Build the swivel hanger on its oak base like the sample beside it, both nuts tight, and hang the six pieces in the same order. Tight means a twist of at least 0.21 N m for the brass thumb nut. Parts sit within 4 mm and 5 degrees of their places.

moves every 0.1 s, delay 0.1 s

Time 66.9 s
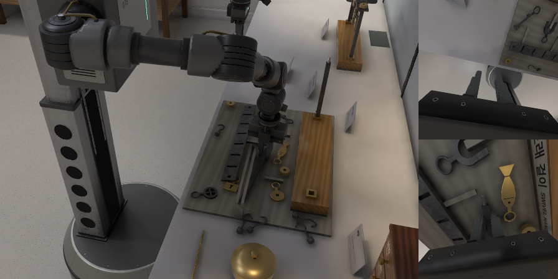C539 R543721507500600500592500462014e513614468 L525667600500600500477500403031e517579657

R509499508500495500500
R511499509500494500500e499506511
R509499507500496500500e499507508
R505499504500498500500e499505504
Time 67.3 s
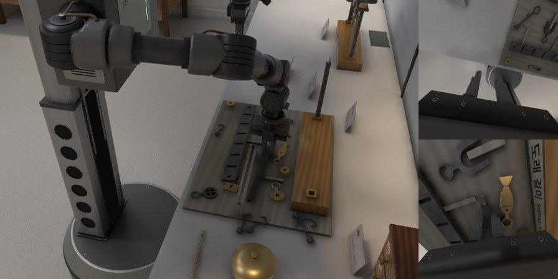C539 R546721509500600500594500467014e513615472 L525667601500600500477500403031e517579657

hold
hold
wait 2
R500499500500500500510
R500499500500500500508
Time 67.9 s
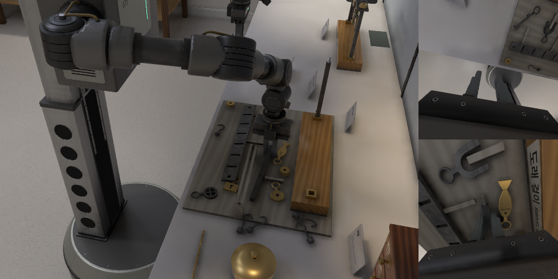C539 R547721510500600500595500468014e512616473 L525667600500600500477500403031e517579657

hold
hold
hold
hold
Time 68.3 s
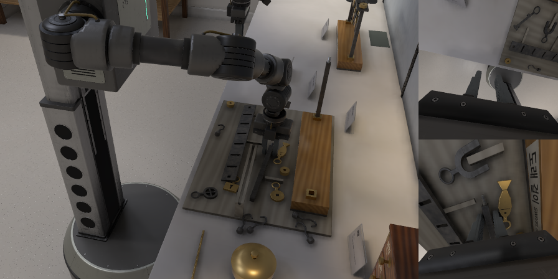C539 R547721510500600500595500468022e512616473 L525667600500600500477500403031e517579657

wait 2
R499483499
R499466495499500501504
R497452482496499505500
R493453467492499511500
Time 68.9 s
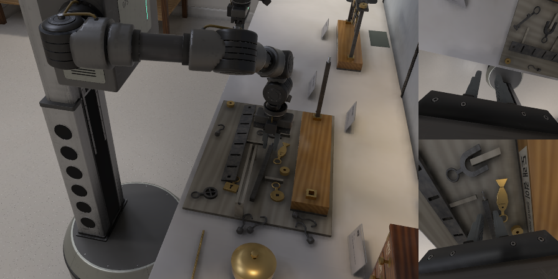C539 R547712508499600499595501468023e513611471 L525667600500600500477500403031e517579657

R491474456488499515500
R490501453487499516500
R491520466491499511500
R493523481496499505500
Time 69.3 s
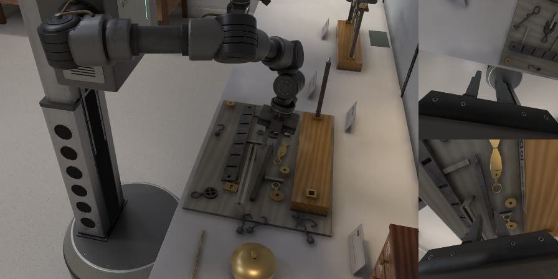C539 R543705492480597484594514468026e513604473 L524667600500600500477500403031e517579657

R495516492
R498507497
hold
hold
